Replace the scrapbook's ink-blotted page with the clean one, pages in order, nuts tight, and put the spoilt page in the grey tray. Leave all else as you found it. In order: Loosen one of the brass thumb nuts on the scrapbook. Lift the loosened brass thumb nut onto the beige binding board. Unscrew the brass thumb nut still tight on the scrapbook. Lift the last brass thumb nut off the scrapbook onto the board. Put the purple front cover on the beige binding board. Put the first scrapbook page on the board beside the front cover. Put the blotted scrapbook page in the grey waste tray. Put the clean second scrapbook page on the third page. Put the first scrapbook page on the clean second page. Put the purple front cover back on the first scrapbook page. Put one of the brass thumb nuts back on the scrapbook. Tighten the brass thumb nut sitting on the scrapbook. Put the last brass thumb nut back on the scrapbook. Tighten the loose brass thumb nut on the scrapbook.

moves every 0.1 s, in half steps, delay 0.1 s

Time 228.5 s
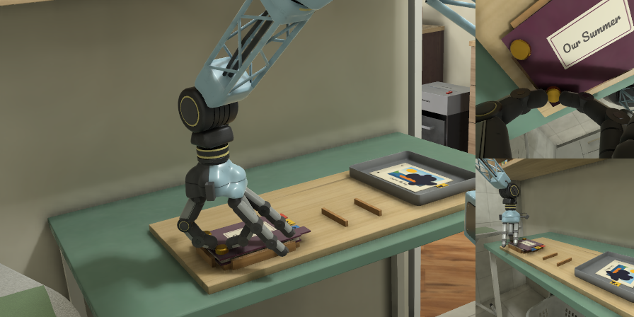C518 R479630514499600500599501484015t500478658i530626655m500516660r470617664e545492447

hold
Rt500505497m500489494r500503498
R498498499t500502499m500496498r500501499
R498498499500492500500t500499500m500501500r500499500
R498498499500458500500r500499501
R500498500500420500500t500498500m500501500r500497503
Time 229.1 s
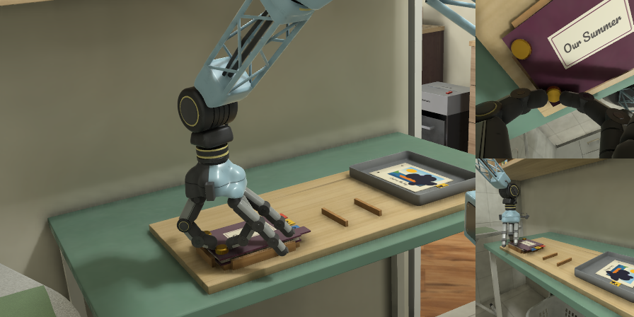C518 R479630514500600500599500488016t500478658i530626655m500517660r470616664e545492447

R502498501500400500500t500498500m500501500
R502500501500396500500t500496500m500503499r500501500e515482541
R501500498498396499500t500494500i500499501m500507499r500505496
R501498498498396499500m500507500r500507494
R502498501500398500500t500497500r500506495
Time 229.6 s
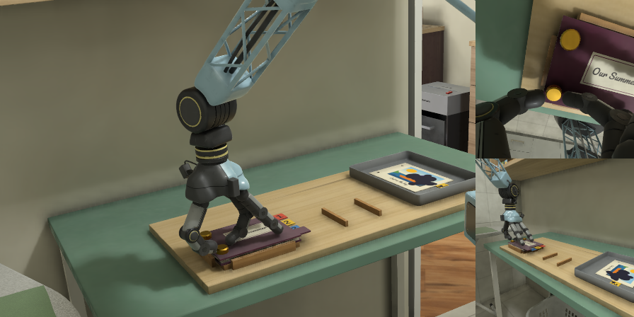C518 R479630514500600500573500568026t500473658i530626655m500522660r470617663e549487457

R502500501500396500500i500499501
R500500500500394500500r500505496
R500500500498392499500r500503497
R502498501497392501500
R502498501497394501500r500503497
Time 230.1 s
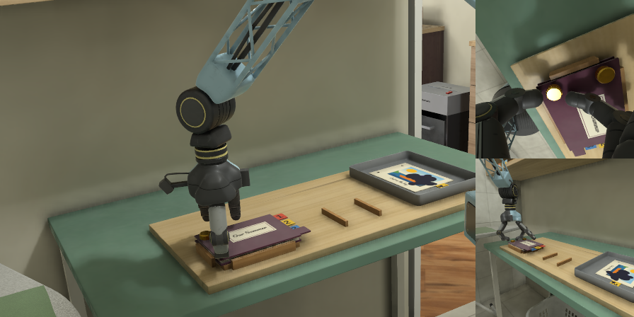C518 R479630514500600500488500599031t500471657i530625657m500526660r470622660e553484469

R502498501500394500500r500505496e517494542
R501500498500394500500
R501500498498392499500r500503497
R501500503498392499500
R501500503498394499500
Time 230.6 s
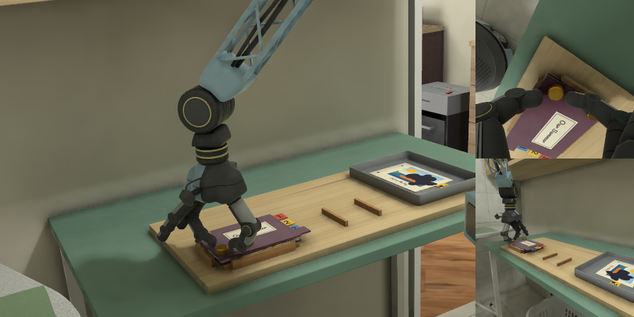C518 R479630514500600500413500549031t500471657i530625657m500526660r470625657e558482481

R501500498500394500500e515500541
R502498501499394502500
R500498500497392501500
R502500501498392499500
R500502500498394499500
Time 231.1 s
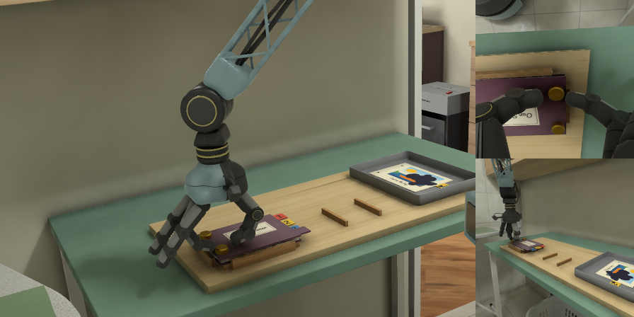C518 R479629514500600500410500457031t500471657i530625657m500526660r470625656e562482493

R501500498500394500500
R500498500500394500500e515510541
R502498501500394500500
R500500500498396499500
R501500503498396499500
